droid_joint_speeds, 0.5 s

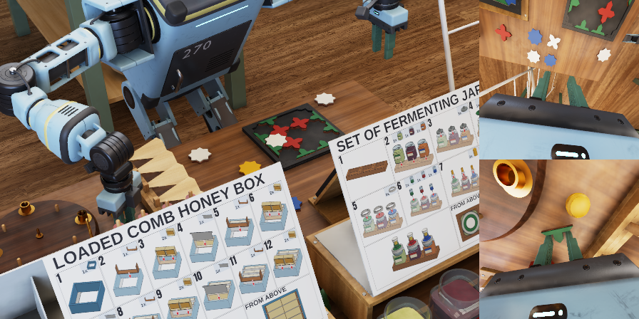R joints 129 80 -107 99 -90 81 -8, 456 -503 17, -1 -1 -100, -47 88 0, 26. L joints 139 32 -87 81 103 -105 -46, 563 193 240, 1 1 -100, -99 13 0, 34. Torso joints 359. Base. Camera 1609 -983 1132, -65 45 -62, 61 79 -6

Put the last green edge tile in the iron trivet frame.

[0.01, 0.00, 0.02, 0.00, 0.01, 0.03, 0.00, 0.88, 0.00, 0.00, 0.00, 0.00, 0.00, 0.00, 0.00, 0.69, 0.000, 0.000, 0.000, 0.000]
